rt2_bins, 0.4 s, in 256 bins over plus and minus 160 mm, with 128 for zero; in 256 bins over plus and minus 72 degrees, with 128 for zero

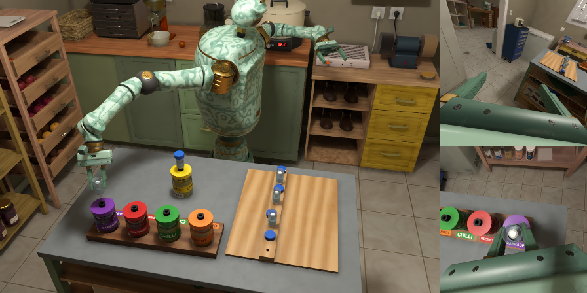R -150 -840 213, 26 -45 -85, -86 -51 1, 31. L 433 376 266, 61 -72 -34, -76 -65 1, 110. Base. Camera 689 -1646 1125, -34 74 -58, 92 39 -3

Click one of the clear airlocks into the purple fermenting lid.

0 132 119 117 128 127 128 255 128 128 128 128 128 128 0 128 128 128
